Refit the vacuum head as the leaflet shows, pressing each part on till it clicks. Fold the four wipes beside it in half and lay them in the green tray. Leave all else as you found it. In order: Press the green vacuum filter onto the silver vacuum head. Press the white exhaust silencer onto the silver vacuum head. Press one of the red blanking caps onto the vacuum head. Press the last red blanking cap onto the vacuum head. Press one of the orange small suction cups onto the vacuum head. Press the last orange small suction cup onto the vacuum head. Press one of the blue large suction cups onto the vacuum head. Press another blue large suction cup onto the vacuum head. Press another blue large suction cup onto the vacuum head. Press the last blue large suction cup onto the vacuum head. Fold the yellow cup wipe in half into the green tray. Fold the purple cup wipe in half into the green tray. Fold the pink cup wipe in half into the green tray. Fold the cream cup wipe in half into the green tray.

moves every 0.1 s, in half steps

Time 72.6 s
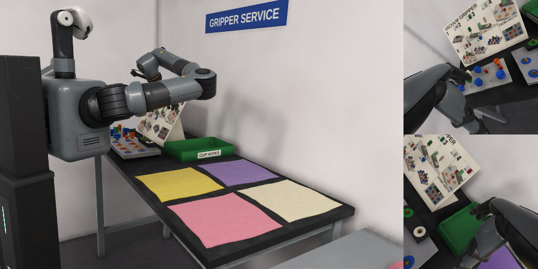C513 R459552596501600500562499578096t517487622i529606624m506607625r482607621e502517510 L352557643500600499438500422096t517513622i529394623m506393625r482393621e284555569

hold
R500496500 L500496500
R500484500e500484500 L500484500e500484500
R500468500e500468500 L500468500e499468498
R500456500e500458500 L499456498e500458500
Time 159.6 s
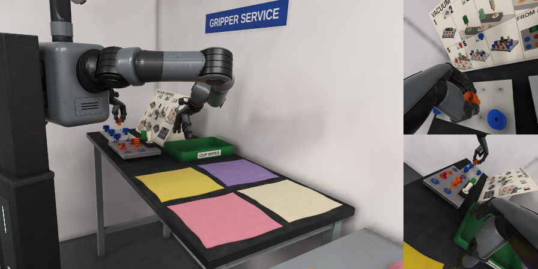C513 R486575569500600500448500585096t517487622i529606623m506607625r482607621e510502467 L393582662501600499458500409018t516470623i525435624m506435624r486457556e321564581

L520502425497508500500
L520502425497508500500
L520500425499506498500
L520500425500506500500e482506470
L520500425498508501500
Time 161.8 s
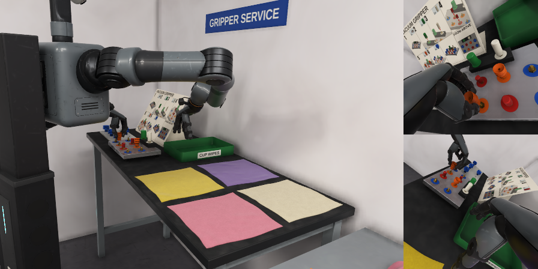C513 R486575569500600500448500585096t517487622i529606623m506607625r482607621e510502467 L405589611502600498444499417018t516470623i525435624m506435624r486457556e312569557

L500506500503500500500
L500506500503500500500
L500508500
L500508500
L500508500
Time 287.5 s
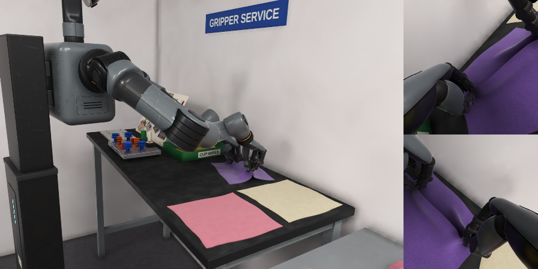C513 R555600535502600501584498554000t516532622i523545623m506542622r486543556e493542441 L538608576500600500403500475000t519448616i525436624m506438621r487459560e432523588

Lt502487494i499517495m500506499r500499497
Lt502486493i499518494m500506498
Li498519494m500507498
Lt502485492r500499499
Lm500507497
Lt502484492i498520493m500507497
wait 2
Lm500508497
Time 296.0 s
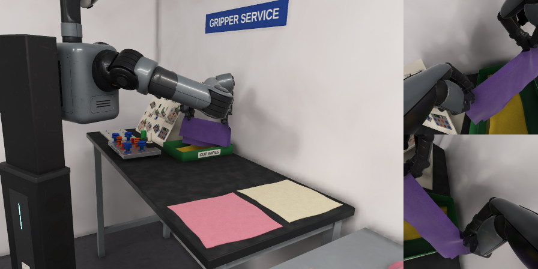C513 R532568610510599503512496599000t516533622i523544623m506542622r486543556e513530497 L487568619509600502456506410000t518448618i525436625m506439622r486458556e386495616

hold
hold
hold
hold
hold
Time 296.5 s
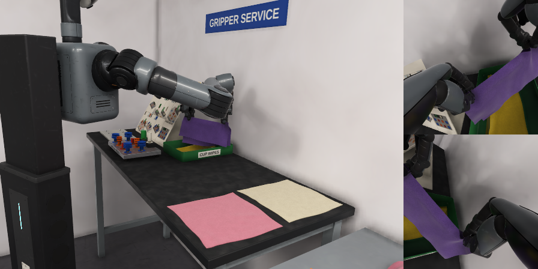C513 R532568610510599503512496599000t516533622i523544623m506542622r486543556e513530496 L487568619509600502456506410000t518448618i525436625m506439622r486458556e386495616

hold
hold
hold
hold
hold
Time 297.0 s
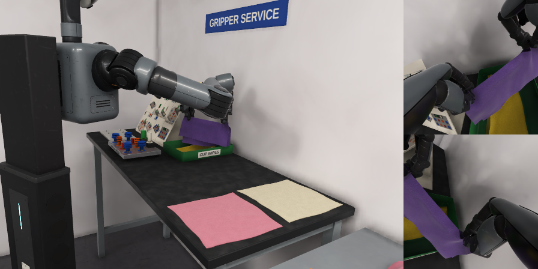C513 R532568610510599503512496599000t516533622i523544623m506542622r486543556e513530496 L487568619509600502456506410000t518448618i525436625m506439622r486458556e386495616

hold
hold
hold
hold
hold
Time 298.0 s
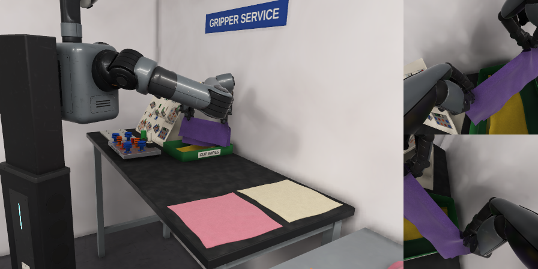C513 R532568611510599503510496599000t516533622i523544623m506542622r486543556e513530497 L487568619509600502458506410000t518448618i525436625m506439622r486458556e386495616

R491500520500488497500 L489502496500488497500
R487502529500484497500 L483502496499482496500
R485504533499480496500 L482502494499480496500
R484502534501478494500 L484502493500480497500
R484502534500478497500 L485504491500480497500
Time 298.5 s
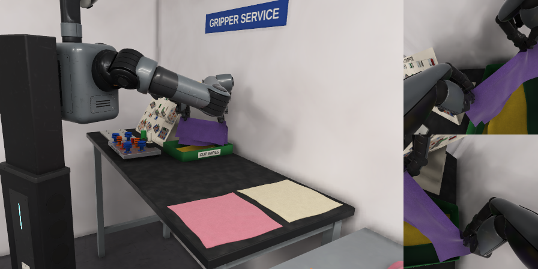C513 R528569619513599504493497600000t516533622i523544623m506543622r486543556e512530504 L483569617512599503473507404000t518448618i525436625m506439622r486458556e386496616

R483502532500478497500 L485502491500478497500
R481500534501478494500 L486502493500478497500
R480502535501478494500 L486504493500480497500e507500496
R478502533500478497500 L486504493500480497500
R478502533500478497500 L489502493499478496500
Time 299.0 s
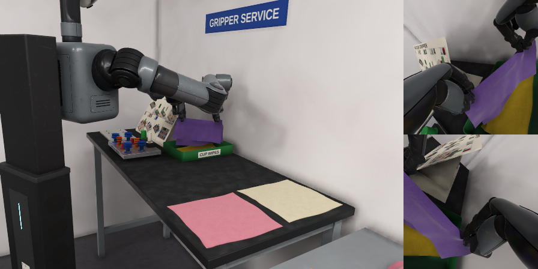C513 R523569628515599507472498596000t516533622i523544623m506543622r486543556e510529514 L479570616515599506493507401000t518448618i525436625m506439622r486458556e387497616

R478502533499478496500 L491502492499478496500
R477502532499478496500 L491502495500478497500
R476502533501478494500 L492502496500480497500
R476502533501480494500 L493502495500480497500
R476502530500480497500 L495502494500480497500
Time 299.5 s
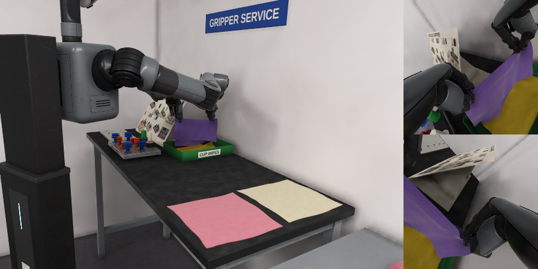C513 R517570638517598509453500588000t516533622i523544623m506543622r486543556e506528525 L477570615517598509513507401000t518448618i525436625m506439622r486458556e390499614

R476502528500480497500 L495502494500480497500
R482500520500486497500 L496502495500486497500
R489500512500492497500 L497502500499492498500e503496497
R495500507e498496507 L499500498500496500500
R498500501500498500500 L499500498
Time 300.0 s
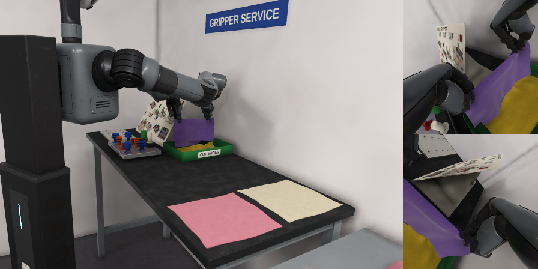C513 R514570642518598511445501583000t516533622i523544623m506543622r486543556e503527531 L477571614518598511523507403000t518448618i525436625m506439623r486458556e392500613

R502502499 L499502498
R502510499 L499510498
R500518500 L502518499
R502526499 L502526499
R502530499 L502528496
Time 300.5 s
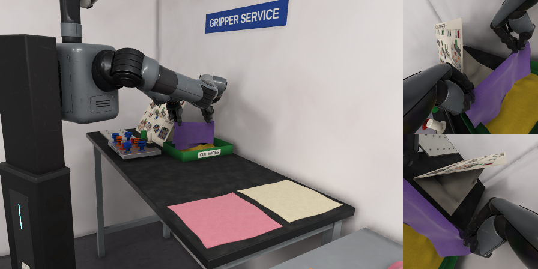C513 R514574641518598510445501583000t516533622i523544623m506543622r486543556e502528531 L477574614517598511523507403000t518448618i525436625m506439623r486458556e393502613

R502530496 L502528496
R505528493 L502528493
R507526489 L504528489
R508524488 L507526486
R511522485 L510522484
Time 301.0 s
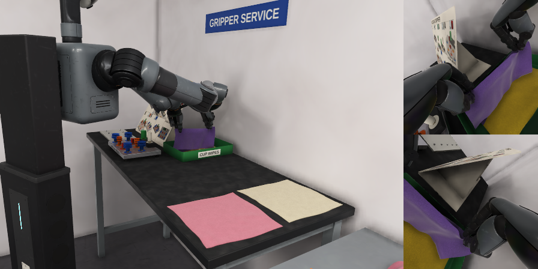C513 R515582639518598511444501583000t516533622i523544623m506543622r486543556e502531530 L479583611518598511522507403000t518448618i525436625m506439623r486458556e395507611

R512522483 L510520481
R512522480 L510520481
R512520480 L511522478
R512520480 L511520478
R513518481 L512518480
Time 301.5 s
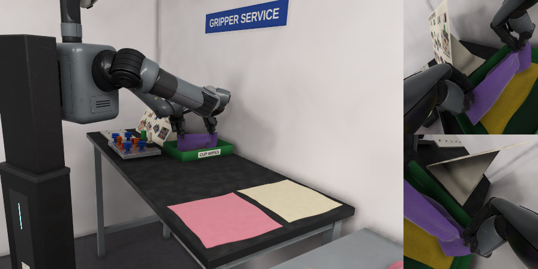C513 R519588634518598511444501583000t516533622i523544623m506543622r486543556e504534525 L482588606517598511522507403000t518448618i525436625m506439622r486458556e399511607

R512518480 L512518480
R512520480 L511520478
R513520479 L512518477e519508482
R513520479 L512518477
R513518481 L512518480
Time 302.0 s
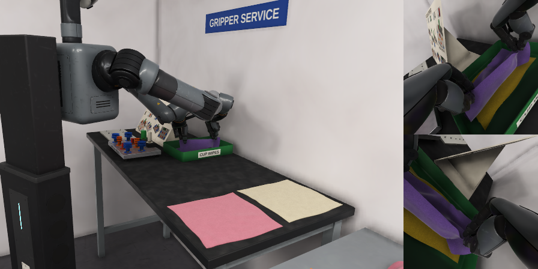C513 R522593628518598511444501583000t516533622i523544623m506543622r486543556e505537520 L485593600518598511522507403000t518448618i525436625m506439622r486458556e404514602

R513520481 L512520480
R513520481 L512520480
R512520480 L510520481
R512520480 L511520478
R512520483 L511520478
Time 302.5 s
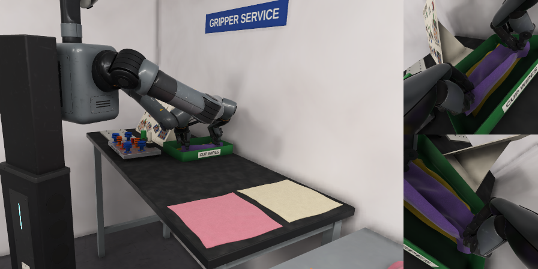C513 R525599623517598511444501583000t516533622i523544623m506543622r486543556e506539516 L488599595518598511522507403000t518448618i525436625m506439622r486458556e408519597

R510520484 L509520482
R508514488 L507514486
R506508492 L505508491
hold
hold
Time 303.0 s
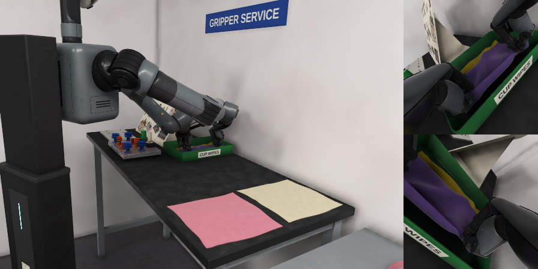C513 R527602620517598510444501583000t516533622i523544623m506543622r486543556e506540514 L490602592518598511522507403000t518448618i525436625m506439622r486458556e410521594

R500500500
hold
Rt504527489i499487493m500490493 Li498521492
Rt503517495i500499499m500502499r500499502 L498500501t501497498i499511496m500501498r500500502
R502500499t501493501i502523504m500525503r500499505 Lt499525506i501491500m500485502r500502506
Rt501475502i503537502m500536503r500498509 L497500503t499540506i502480500m500477502r500501506
R503498497t500469502i504539501m500537501r500499508 L498498504t499545505i502476500m500476502r500501506
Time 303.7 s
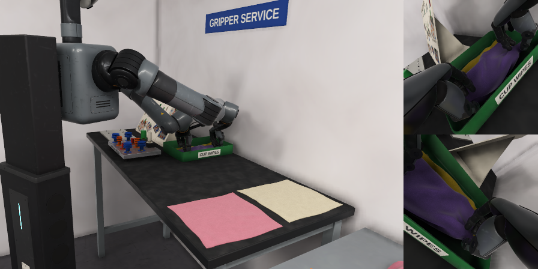C513 R527602620518598511444501583033t517521624i526571626m506571625r487541563e506540514 L489602593518598511522507403035t517474624i526423625m506422624r487459562e409521594

R502496496t500479501i502521499 L498496507r500501505
R502494496i501509499r500500502 L499494506t499519498r500501504
R502492496i500501499m500502500 L499490506t499511498
R502488496 L498486504t500508498
R503486495e508488494 L500484503
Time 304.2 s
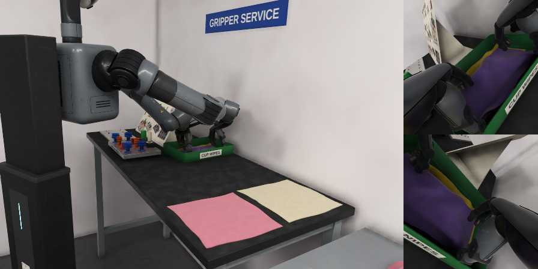C513 R528600619518598511444501583061t517508624i527586625m506586624r487541566e506539513 L489600594518598511522507403071t516499623i527412625m506412624r487460567e409520596

R503484495 L500484503t500498501
R503480497 L500482503t500495501e501482504
R502480499 L500480503t500494501
R500478500 L498478501
R497476500 L497476500
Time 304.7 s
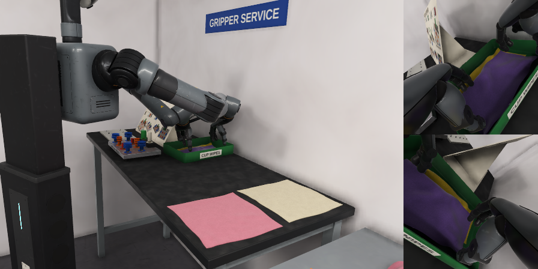C513 R528594618517598511444501583062t517508624i527586625m506586624r487541566e508537511 L489594595518598511522507403067t517495623i527412625m506412624r487460567e408517597

R498462501 L498462501
R500448497 L500450500
R503448487500504500500 L501450494498502501500
R507458474500508503500 L498458488498506501500
R511474457499516506500 L499472480498516504500
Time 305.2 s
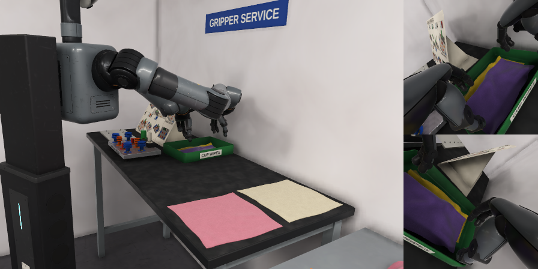C513 R529583615517598510448500586062t517507624i527586625m506586624r487541566e511533507 L489583593517598510519506402066t517495623i527412625m506412624r487460567e407511600

R515486443498524507500 L501486476499522506500e497480505
R518496434498526507500 L502494475501526507500e503480500
R520498429499528508500 L503498472499526508500
R517502426499528508500 L503500472499526508500
R515502428499526508500 L504500471498526507500
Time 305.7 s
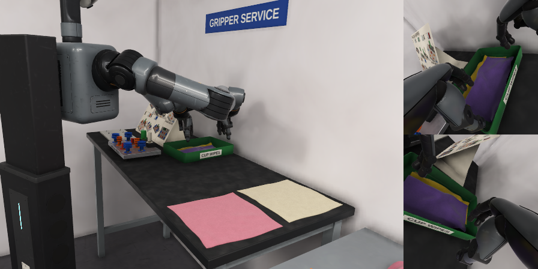C513 R534582596512599506472498596062t517507624i527586625m506586624r487541566e513530487 L489582586512599506494506400066t517495623i527412625m506412624r487460567e407507601

R515500428499526508500 L506500472498526507500
R513500427498528510500 L507500474498526507500
R511500426496528508500 L510500474499526506500
R511502426498528507500 L511498473499526506500
R510502427499528508500e490444438 L511498473498526507500
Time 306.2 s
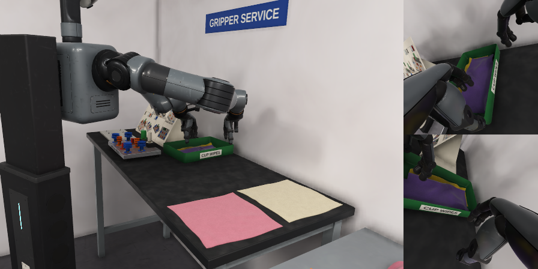C513 R536582575506600503498498600062t517507624i527586625m506586624r487541566e512522467 L492582579506600502470504405066t517495623i527412625m506412624r487460567e407506600

R508500428499526508500e488440445 L511498473498526507500
R507500430498526507500e485436450 L512500474498524507500
R505502434498524507500 L514500476499522506500
R502500452498518507500 L510498481501518504500
R500500472498512504500 L505500488500512503500
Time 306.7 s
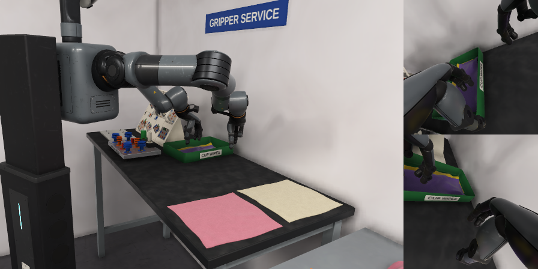C513 R537582559500600501519499598062t517507624i527586625m506586624r487541566e507504455 L494581572501600501451502413066t517495623i527412625m506412624r487460567e409505598

R501500486
L501500502
hold
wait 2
L499500498
L499500498
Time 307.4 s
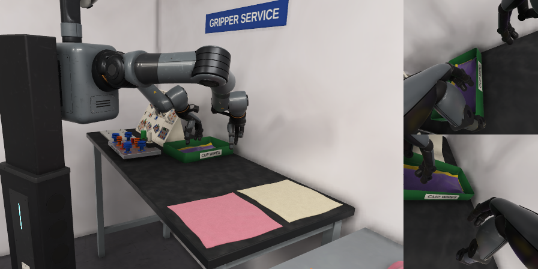C513 R538582558500600501520499598062t517507624i527586625m506586624r487541566e507502454 L495582572501600501450501413066t517495623i527412625m506412624r487460567e409505598

L499500498
Le503490497
hold
hold
hold
B500500497
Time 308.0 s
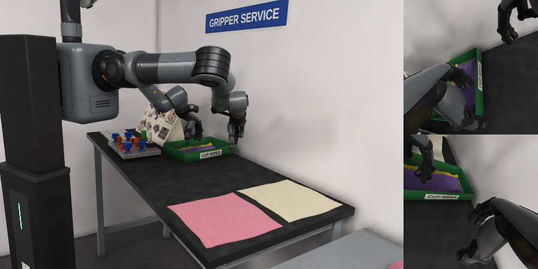C513 R538582558500600501520499598062t517507624i527586625m506586624r487541566e507502454 L495582572501600501450501413066t517495623i527412625m506412624r487460567e410503597

B500500489
B500500477
R500500497 L502498496 B500500465
B500500454
R502500496 B500500445
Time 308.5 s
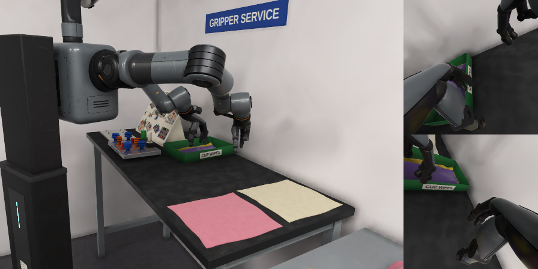C513 R542582543500600501530499596062t517507624i527586625m506586624r487541566e502501443 L501582561501600501442501418066t517495623i527412625m506412624r487460567e418503595

L500500497 B500500437
B500500431
R498500499 B500500426
B500500423
B500500421
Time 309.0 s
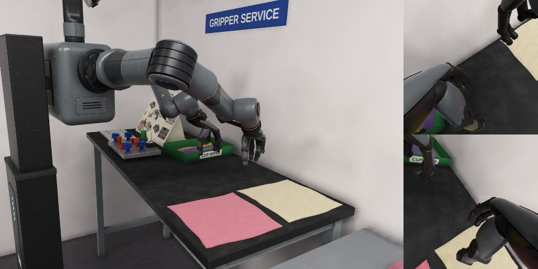C513 R547582502501600501553499585062t517507624i527586625m506586624r487541566e482501415 L512582529501600501423501436066t517495623i527412625m506412624r487460567e441503583

B500500422
B500500424
B500500428
B500500433
B500500441
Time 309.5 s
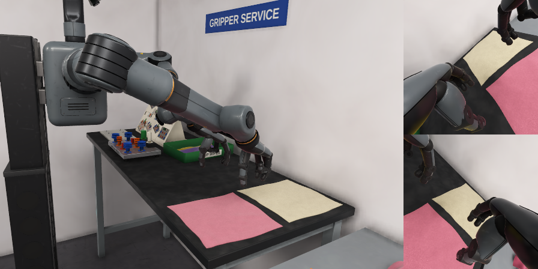C513 R540582457501600501575499567062t517507624i527586625m506586624r487541566e454501393 L514582494501600500409501460066t517495623i527412625m506412624r487460567e461503565

B500500450
B500500460
R501498504 B500500471
L501500504 B500500483
R502500504 L501500506
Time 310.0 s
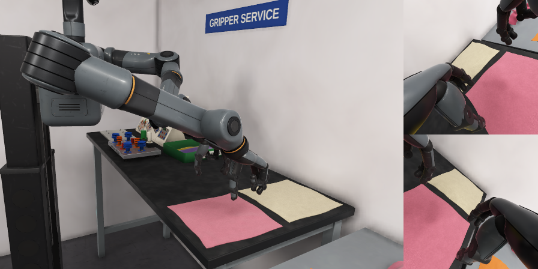C513 R533582437501600501583499556062t517507624i527586625m506586624r487541566e438501384 L511582476501600500404501473066t517495623i527412625m506412624r487460567e469503554

hold
L500500502
hold
hold
hold
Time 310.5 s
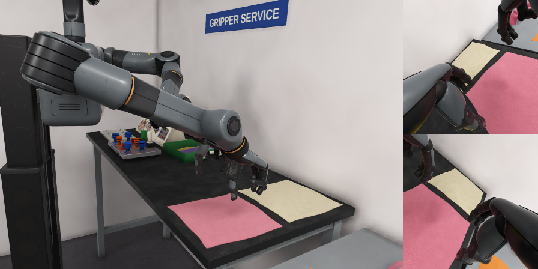C513 R533582437501600500583499556062t517507624i527586625m506586624r487541566e438502384 L511582477501600500404501472066t517495623i527412625m506412624r487460567e469503555

R500508500 L500508502
R498518500 L500518502
R498532500 L500532502
R496544498 L500542504500500502500
R496550498 L500550504
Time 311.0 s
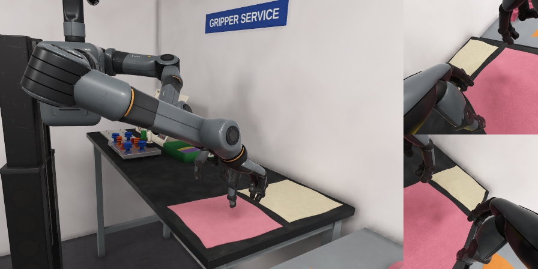C513 R532588437501600500583499556062t517507624i527586625m506586624r487541566e438508384 L511588477500600500404500472066t517495623i527412625m506412624r487460567e468507554

R498552498 L500552502
R498550500500502498500 L500550502e497524488
R498548500 L500546502e497520488
R498544500 L498540502e497520490
R500536500 L500536502
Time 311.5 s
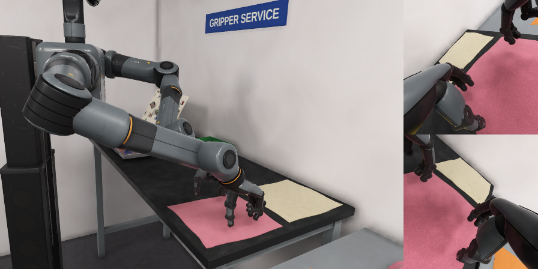C513 R532602437501600500583499555062t517507624i527586625m506586624r487541566e438520385 L511601478500600500404500472066t517495623i527412625m506412624r487460567e468514552

R498528500 L500530500
R500522500 L500522502500502500500
R500516500 L500516502
R500512502 L500512500
R500510500 L500508500
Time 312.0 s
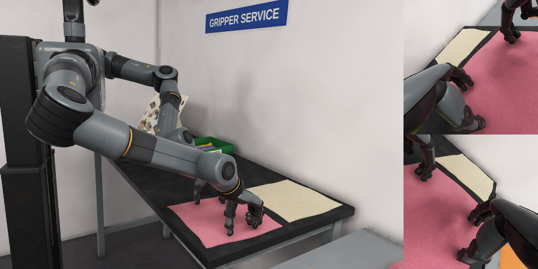C513 R532608437501600501583499555062t517507624i527586625m506586624r487541566e438525386 L511607478500600500404500473066t517495623i527412625m506412624r487460567e467518550

L498506500e498514502
R498506498t500501500
hold
hold
Rt500505500i499495500m500495500 L502504500t500494500i500505500m500505500
R500508500 L502506500
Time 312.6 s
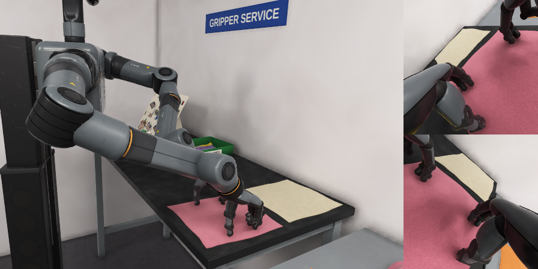C513 R532608437501600500583499555061t517507624i527585625m506585624r487541566e438525386 L511607478501600500404501473065t517494623i527413625m506412624r487460567e466519551

Ri500495500m500495500 Lt500494500m500505500
Ri500495500m500495500 L498506500t500495500i500505500m500505500
Rt500505500i500495500m500495500 Lt500495500
Ri500495500m500495500 Li500505500
Ri500495500m500495500 Lt500496500i500505500m500505500
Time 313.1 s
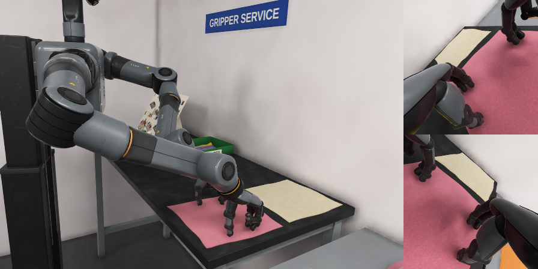C513 R531608437501600500583499555052t517508624i526577625m506576624r487541566e438525386 L512607478501600500404501473056t517488623i527417625m506415624r487460567e466519551

Rt500506500i500495500m500495500 Lt500496500
Ri500495500m500495500 Lt500496500i500505500m500505500
Rt500501500i500495500m500495500 Lt500496500m500505500
Ri500495500m500495500 Lt500496500i500505500m500505500
Ri500495500m500495500 Lm500505500
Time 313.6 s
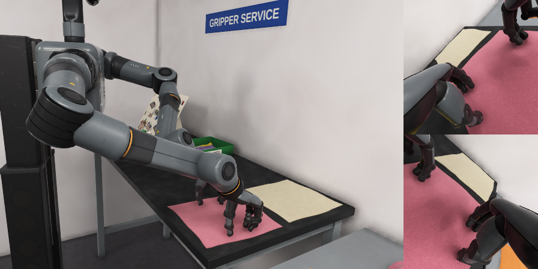C513 R532608437501600500583499555045t517507623i526569625m506569625r487541566e438525386 L512607478501600500404501473050t517485623i527419625m506418624r487460567e466519551

Rt500502500i500495500m500495500 Lt500496500m500505500
Ri500495500m500495500 Li500505500m500505500
R498506498i500495500m500495500 Lt500496500m500505500
Ri500495500m500494500 Lt500496500i500505500m500501500
Ri500495500m500494499 Lt500496500i499506500
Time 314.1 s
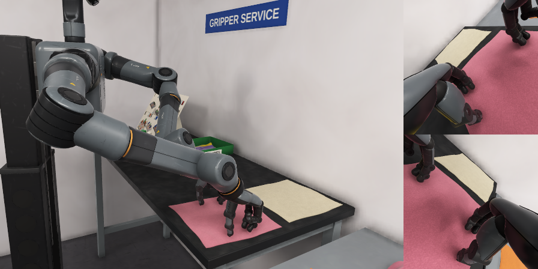C513 R532608437501600500583499555040t517507623i525562625m506565625r487541566e438525386 L512607478501600500404501473045t517483624i526421625m506420625r487460567e466519551

Ri500495500m500499499 Lt500496500
Ri499495500 Lt500496500i500501500
Ri499495500 Lt500496500
Ri499494500 Lt500495500
Ri499494499
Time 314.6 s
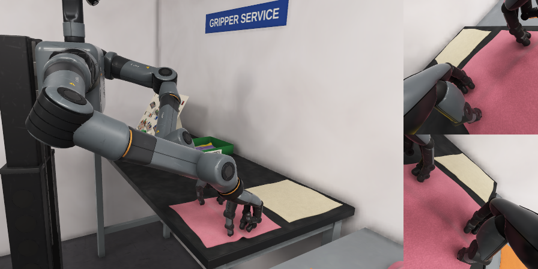C513 R532608437501600500583499555034t516509623i524554625m506564624r487541566e438525386 L512607478501600500404501473043t516479624i527420625m506420625r487460567e466519551

Ri499493499 Lt500495500i500501500
Rt501518499i499493497m500494498r500500499 Lt500494500
Rt502531495i499489495m500488495r500500497 L500506500500500502500i500501499
Rt504542490i499485493m500484493 Lt500493499
Rt504536489i499487494m500486494r500500497 Lt501493499
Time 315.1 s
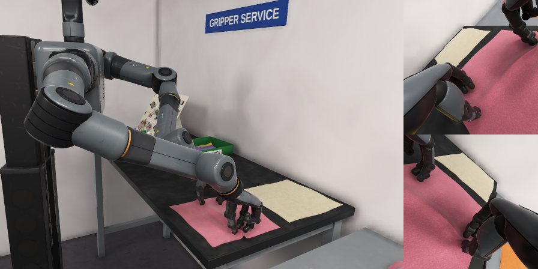C513 R531608437501600500583499555003t517528622i523543622m506553620r487541564e438525386 L511607478500600500404500473040t516477624i527421625m506420625r487460567e466519551

Rt503526491i499488494m500490497r500500497
Rt504526490i499486493m500493499 Li500499500
Rt504526490m500494499r500500497
Rt504527489m500493497 L502506500
Rt504529488m500492496r500501497
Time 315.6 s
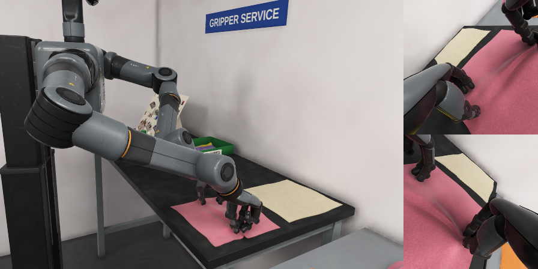C513 R531608437501600500583499555000t516531622i523545623m506545619r487541560e438525386 L511607478500600500404500473037t517473624i527420624m506420624r487460567e466519551

Rm500492496
Rm500492496r500501498
Rt504529488m500491496r500501498
Lt500500499
Rt504530488r500501499 Lt501486496i499507500m500507499r500500498
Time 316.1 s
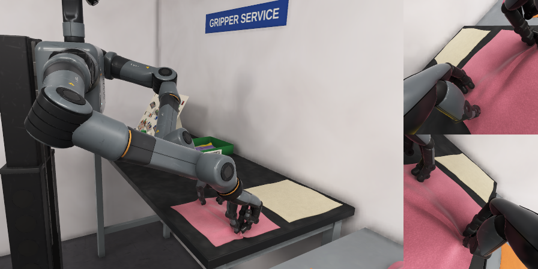C513 R531608437501600500583499555000t516532622i523545623m506543620r486542556e438525386 L511607478500600500404500473037t517473624i527420624m506420624r487460567e466519551

Lt503474491i499514499m500513497r500500497
Lt504469487i499517497m500516496
Lt503477490i499517497m500513497r500500497
Rm500491495 Li499513497m500510498r500500497
Lt500495499i499509498m500507499r500500497
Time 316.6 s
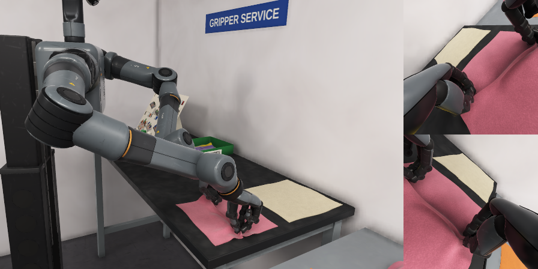C513 R531608437501600500583499555000t516532622i523545623m506543620r486543556e438525386 L511608478500600500404500473000t520443613i525435623m506437621r487460563e466519551

Lt501494499i499511498m500505499r500500497
Lt501493498i499511497m500504499r500500497
Lt501491497i499512497m500505499
Lt501491496i499513496m500505499r500499498
Lt501490495i499514496m500505498
Lt502490494i499515495m500506497r500499499
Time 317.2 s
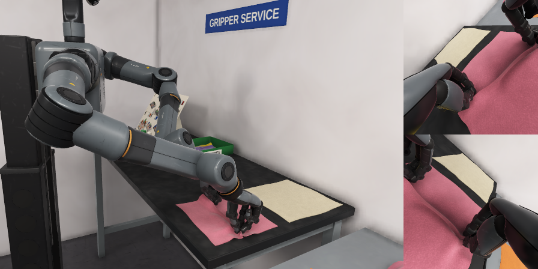C513 R531608437501600500583499555000t516532622i523545623m506543621r486543556e438525386 L511608478500600500404500473000t519441615i525436624m506444620r487459558e466519551

Lt502489494m500506498r500499499
Lr500499499
Rt504529488m500492495 Lr500499499
Rt503518494i500498498m500504500r500499502 Li499516495
Rt501493501i502522503m500521504r500497506 Lt502489493m500506497
Rt500475502i504538502m500538505r500499507 L500502500
R502502500t500470502i504538501m500534503r500499508 L500500500t502488493
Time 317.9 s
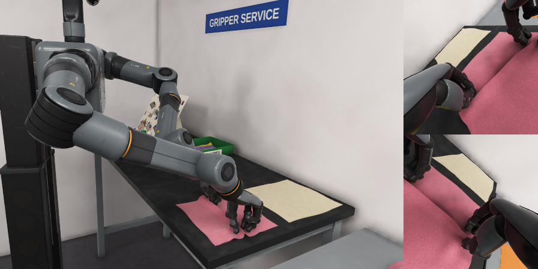C513 R532608437502600501583498555029t517524623i525569626m506570625r487541562e438525386 L511607478500600500404500473000t519441615i525436624m506445621r486458556e466519551

Rt500470500i503533498m500524500 L500500500t498518508i500500501m500495504r500502510
R498506498t500477498m500516498 L500498500t498515508i500503500m500498504
Rt500480498i501507499m500508500 L500496500t498513507i500504500m500499503
Rt500484498m500506500 L500496500i499506500m500503501
Rt500484498 L502496500t499500501m500505500
